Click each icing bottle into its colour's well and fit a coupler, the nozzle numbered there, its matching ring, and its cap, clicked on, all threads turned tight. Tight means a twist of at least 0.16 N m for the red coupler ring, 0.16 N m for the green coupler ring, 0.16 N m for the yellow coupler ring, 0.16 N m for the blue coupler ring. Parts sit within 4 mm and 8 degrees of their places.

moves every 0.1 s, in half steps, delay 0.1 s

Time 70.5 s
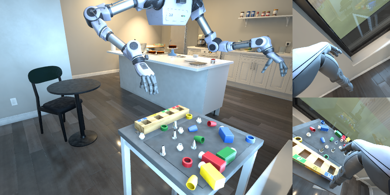C521 R504568461500600500562500422096t515488623i526605624m505606625r484606622l460602603e426480515 L716563532500600500438500578096t515512623i526395624m505394625r484394622l460398603e638523600

hold
L489498494499504503500
L470498487498508505500
L443496480496514511500
L417492471494522516500
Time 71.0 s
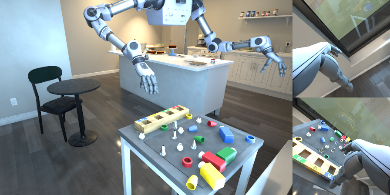C521 R504568461500600500562500422096t515488623i526605624m505606625r484606622l460602603e426480515 L710562530496600499442499582096t515512623i526395624m505394625r484394622l460398603e636524600

L400488468494528516500
L397484470494530516500
L395480475493532519500
L393476480493532519500
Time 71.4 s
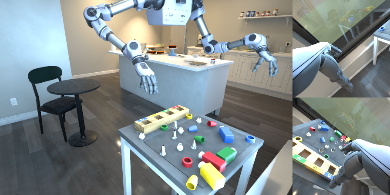C521 R503568461500600500562500422096t515488623i526605624m505606625r484606622l460602603e426480515 L688559523484599496461497592096t515512623i526395624m505394625r484394622l460398603e630527601

L390474486492534517500
L390472490491536515500
L393468495490536513500
L396468503492536512500
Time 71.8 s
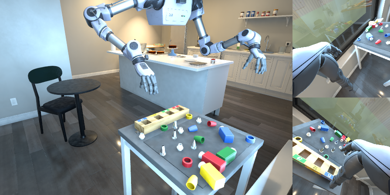C521 R504568461500600500562500422096t515488623i526605624m505606625r484606622l460602603e426480515 L665553521474596496485501599096t515512623i526395624m505394625r484394622l460398603e623531603

L415472505493530510500
L439478505495522509500
L464486503498514505500
L484496503
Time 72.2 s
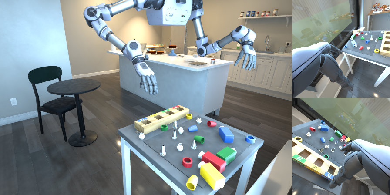C521 R504568461500600500562500422096t515488623i526605624m505606625r484606622l460602603e426480515 L651548522469595497502504600096t515512623i526395624m505394625r484394622l460398603e618532604

hold
L500500500
hold
hold
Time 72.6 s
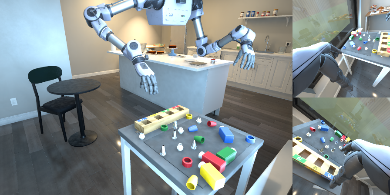C521 R504568461500600500562500422096t515488623i526605624m505606625r484606622l460602603e426480515 L650548522468595498503503600096t515512623i526395624m505394625r484394622l460398603e618532604

Rr501490501l500498501
Rr504458494l505476507
Rr505437467l511447495
Rr504448447l512439467
Rr501477457l507461453
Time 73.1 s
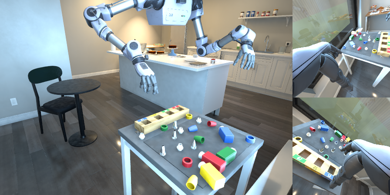C521 R504568461500600500562500422096t515488623i526605624m505606625r489551604l469562606e426480515 L650548522468595498503503600096t515512623i526395624m505394625r484394622l460398603e618532604

Rr500496478l502489465
Rr500499493l499502485
Rr500500495l500501494
B499499502
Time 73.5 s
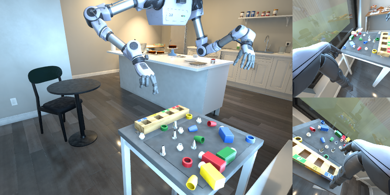C521 R504568461500600500562500422096t515488623i526605624m505606625r489539569l473538563e426480515 L650548522468595498503503600096t515512623i526395624m505394625r484394622l460398603e618532604

Rr500501498 B497497506
B494493512
B492489519
B489485525
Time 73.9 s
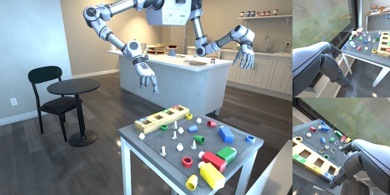C521 R504568460500600500564500423096t515488623i526605624m505606625r489540566l473538560e425480512 L650548525468595497500503600096t515512623i526395624m505394625r484394622l460398603e614532606

B486481532
B483477538
B481474543
B478471549
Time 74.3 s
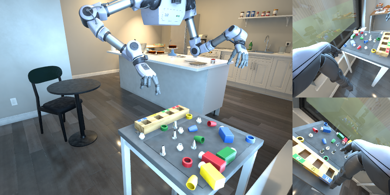C521 R506568457500600500571500430096t515488623i526605624m505606625r489540566l473538560e422480499 L644548535469595494491504599096t515512623i526395624m505394625r484394622l460398603e600532613

B476468554
B474465559
B473462564
B472459567
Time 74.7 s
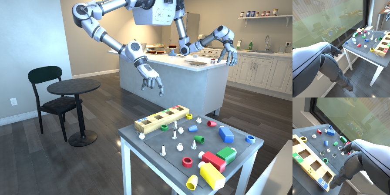C521 R509568452500600500582500442096t515488623i526605624m505606625r489540566l473538560e420480479 L633548552470595489474504597096t515512623i526395624m505394625r484394622l460398603e576532622

B470457570
B468455575
B467453578
B466450582
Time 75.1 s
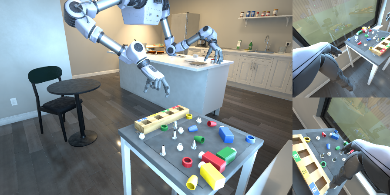C521 R515568446500600500592500461096t515488623i526605624m505606625r489540566l473538560e422480453 L615548570473595482455504589096t515512623i526395624m505394625r484394622l460398603e543532626

B465450582
B464448585
B464448586
B464447586
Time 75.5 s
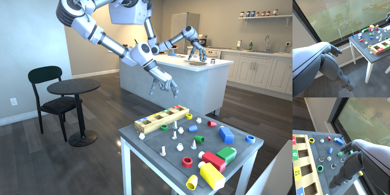C521 R523568440500600500599500484096t515488623i526605624m505606625r489540566l473538560e431480424 L590548585478595476434504575096t515512623i526395624m505394625r484394622l460398603e507532622

B464446589
B464447587
B464447587
B464448585
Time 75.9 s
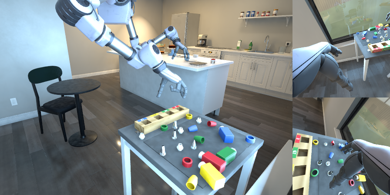C521 R533568437500600500599500510096t515488623i526605624m505606625r489540566l473538560e448480398 L560548594485595472417504556096t515512623i526395624m505394625r484394622l460398603e470532609

B464447586
B465448584
B466451580
B467454578
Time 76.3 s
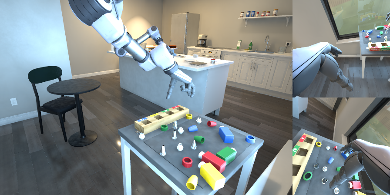C521 R543568436500600500594500535096t515488623i526605624m505606625r489540566l473538560e470480378 L531548595493595469406504534096t515512623i526395624m505394625r484394622l460398603e440532587

B468455576
B470457572
B471458568
B473462562
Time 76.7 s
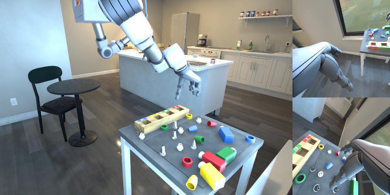C521 R552568438500600500584500554096t515488623i526605624m505606625r489540566l473538560e493480366 L505548591500595468401504512096t515512623i526395624m505394625r484394622l460398603e419532564

B475465559
B476468555
B478470550
B481474543
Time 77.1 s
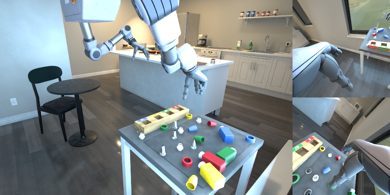C521 R558568441500600500574500568096t515488623i526605624m505606625r489540566l473538560e511480359 L486548583505595468400504495096t515512623i526395624m505394625r484394622l460398603e406532543

B483477538
B486482531
B488485526
B491489520
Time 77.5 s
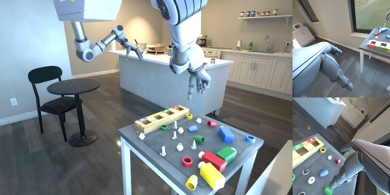C521 R561568443500600500566500575096t515488623i526605624m505606625r489540566l473538560e523480357 L475548577508595469401504485096t515512623i526395624m505394625r484394622l460398603e401532529

B494492513
B497496507
hold
hold
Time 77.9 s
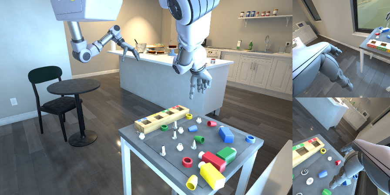C521 R563568444500600500564500577096t515488623i526605624m505606625r489540566l473538560e526480357 L472548574509595469402504482096t515512623i526395624m505394625r484394622l460398603e399532526

hold
hold
R498510481496502495500t500502501i500498501m500498500
R494524461491504491500t500505501i499495501m500494500
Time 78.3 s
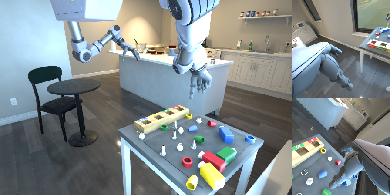C521 R563568444500600500564500577096t515488623i526605624m505606625r489540566l473538560e525480356 L472548575509595469402503482096t515512623i526395624m505394625r484394622l460398603e399532526

R489540437486506482500t500508501i499492501m500491500
R487550422477508473500t500510501i499490500m500490500
R486558410470510467500t500511500i499490500m500489500
R486558410467512465500t500511500i499490500m500489500
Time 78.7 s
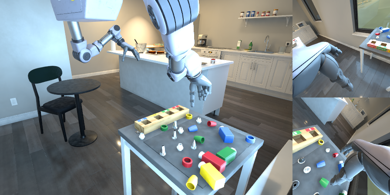C521 R561577429515598486568500574083t515498625i525595626m505596625r489540566l473538560e504491353 L472548575509595469402503482096t515512623i526395624m505394625r484394622l460398603e399532526

R488558409463512462500t500511500i499490500m500489500
R487560412461512463500t500506500i499490500m500490500
R485562413460512465500t500505500i500496500m500495500
R487562412461512467500t500504500i500497500m500496500
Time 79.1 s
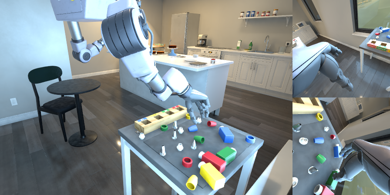C521 R559589409537584460574500568059t515509624i524582626m505583625r489540566l473538560e482504359 L472548575509595469402503482096t515512623i526395624m505394625r484394622l460398603e399532526

R488562415467510471500t500504500
R495556425474508477500t500510499i500494499m500494499r500500499l500500499
R500548445483504486500t499500500i500499500m500499500
R504538470490502493500t500499500m500501500
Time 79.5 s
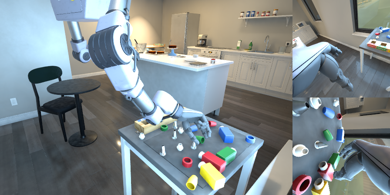C521 R558601391548564440578500562047t515516624i523578625m505578625r489540566l473538559e478511366 L472548575509595469402503482096t515512623i526395624m505394625r484394622l460398603e399532526

R505520487
R503506497r500500501l500500501
R500500500
hold
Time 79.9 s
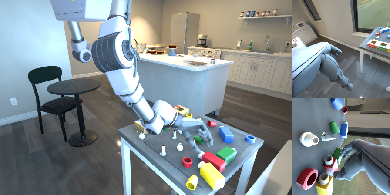C521 R558605389549562438579500562052t515513624i523580626m505580625r489540566l473538559e479512367 L472548575509595469402503482096t515512623i526395624m505394625r484394622l460398603e399532526

R500502500
R505510496
R509522491
R511534486498500501500
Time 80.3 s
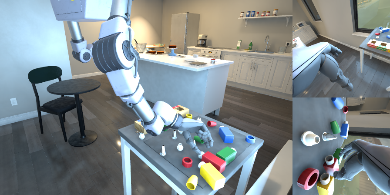C521 R559607388548562438579500562052t515513624i523580626m505580625r489540566l473538560e480513368 L472548575509595469402503482096t515512623i526395624m505394625r484394622l460398603e399532526

R511542486
R510538487
R507528490
R504514494
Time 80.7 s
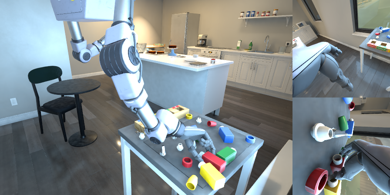C521 R561614385548561437579501562052t515513624i523580626m505580625r489540566l473538560e483517372 L472548575509595469402503482096t515512623i526395624m505394625r484394622l460398603e399532526

hold
hold
hold
Rt500504500i500496500m500497500
Rt500505500i500495500m500495500
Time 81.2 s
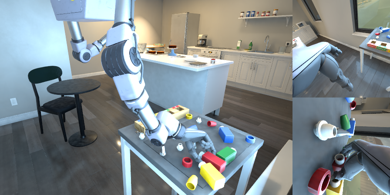C521 R561615385548561437579501562052t515513624i523580626m505580625r489540566l473538560e483517373 L472548575509595469402503482096t515512623i526395624m505394625r484394622l460398603e399532526

Rt500505500i500495500
Rt500504500i499495500m500495500
Rt500504500i499494500m500495500
Rt500504500i499494500m500495500
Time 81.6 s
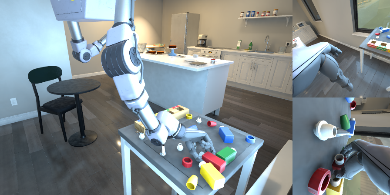C521 R561615385548561437579501562041t515518624i523574626m505574625r489540566l473538560e483517373 L472548575509595469402503482096t515512623i526395624m505394625r484394622l460398603e399532526

Rt500501500i500499500m500499500
Rt500509499i500496499m500497499r500500498l500500499
Rt501518496i499492498m500494498r500500497l500500497
Rt502523494i499489497m500491497
R497490503t502521495r500500497
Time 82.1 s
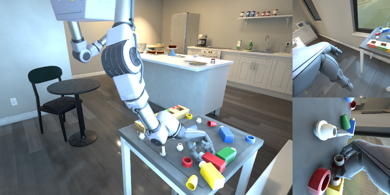C521 R561615385548561437579501562037t515520624i523572626m505572625r489540564l473538558e483517373 L472548575509595469402503482096t515512623i526395624m505394625r484394622l460398603e399532526

R494474511t502522495i499487497m500489497r500500497l500500498
R491450519506502504500l500500498
R492426532513502510500r500500497l500500498
R496414541519500513500l500500498
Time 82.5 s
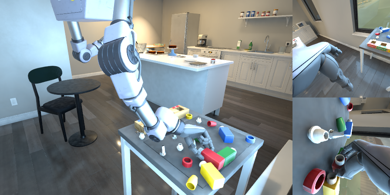C521 R560608388546564439579501561036t515521624i523572625m505572625r489540561l473538556e480511366 L472548575509595469402503482096t515512623i526395624m505394625r484394622l460398603e399532526

R499414551523498518500
R497422563527498521500r500501497l500501498
R499438575530500522500
R499456586530500524500
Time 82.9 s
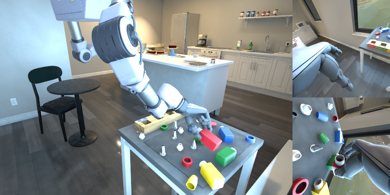C521 R559591400536580453579501562036t515521624i523571625m505572625r488541558l473538553e484501357 L472548575509595469402504482096t515512623i526395624m505394625r484394622l460398603e399532526

R501472594534500526500r500501499l500501498
R500486597536500527500
R500494597536500527500
R500496597537500529500
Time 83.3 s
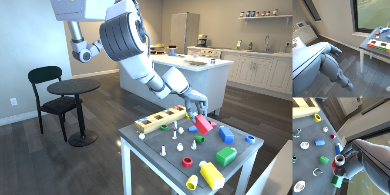C521 R558587421519595475579501562036t515521624i523571625m505572625r488542556l472539551e488504360 L472548575509595469402503482096t515512623i526395624m505394625r484394622l460398603e399532526

R500496597537500529500
R501498594537500529500
R500500597537502529500
R500500597537502529500
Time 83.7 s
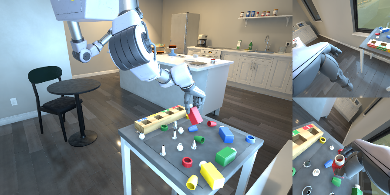C521 R557587442498600501578500562036t515521624i523571625m505572625r488542556l472539551e492512367 L472548575509595469402503482096t515512623i526395624m505394625r484394622l460398603e399532526

R499500599537500529500
R500500597536500526500
R500500598534500526500
R498502597531500525500
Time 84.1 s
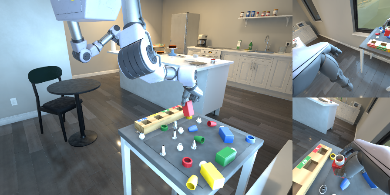C521 R556587464479594527579500562036t515521624i523571625m505572625r488542556l472539551e496521378 L472548575509595469402503482096t515512623i526395624m505394625r484394622l460398603e399532526

R500502597528500523500
R498506593524500520500
R498508580520500515500
R499512551513500510500
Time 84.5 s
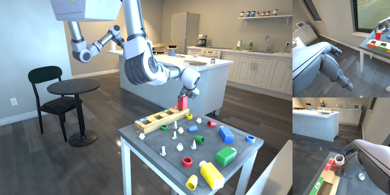C521 R555587485465582544578500562036t515521624i523571625m505572625r488542556l472539551e498529393 L472548575509595470402503482096t515512623i526395624m505394625r484394622l460398603e399532526

R499516527507502506500
R500516509
hold
hold
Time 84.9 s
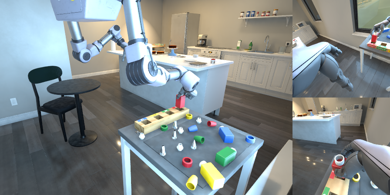C521 R555590490462579548579500562036t515520624i523571625m505572625r488542556l472539551e497531397 L472548575509595469402503482096t515512623i526395624m505394625r484394622l460398603e399532526

hold
hold
R501508502496498500500
R502518504494496501500
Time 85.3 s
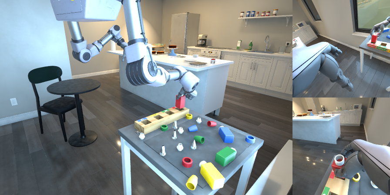C521 R555591490462580547578501562037t515520624i523571625m505572625r488542556l472539551e497531398 L472548575509595469402503482096t515512623i526395624m505394625r484394622l460398603e399532526

R502520504
R503520501498498501500
R502526499
R500532500
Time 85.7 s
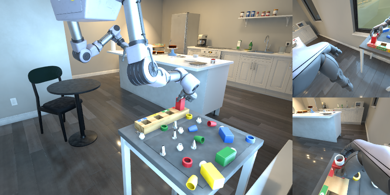C521 R555596491461580545577502563037t515520624i523571625m505572625r488542556l472539551e498532401 L472548575509595469402503482096t515512623i526395624m505394625r484394622l460398603e399532526

R498530501
R500526500
R502518499
R502512499
